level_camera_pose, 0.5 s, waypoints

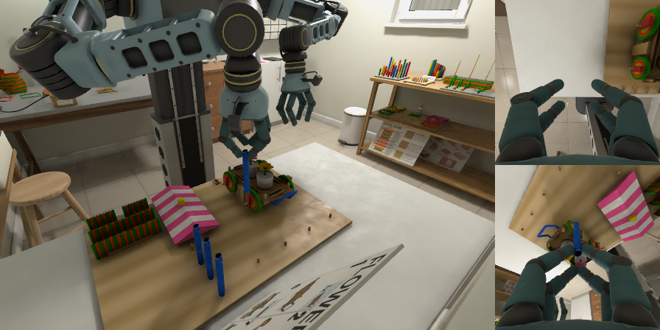R -1 221 451, 4 97 26, -99 0 16, 8, tips 18 -11 131, 19 13 131, -19 6 130, -19 -7 130. L 151 268 738, 10 99 -14, -81 0 -58, 38, tips 19 27 131, 19 -27 131, -19 -27 131, -19 27 131. Base. Camera 429, 0 51 86, 100 0 0
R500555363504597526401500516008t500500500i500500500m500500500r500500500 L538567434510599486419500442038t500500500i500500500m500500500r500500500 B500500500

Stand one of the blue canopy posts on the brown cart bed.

R525557380504596526401500517000t500504498i500493498m500497498r500503498 L538567434510599486419500441038t500499500m500501500
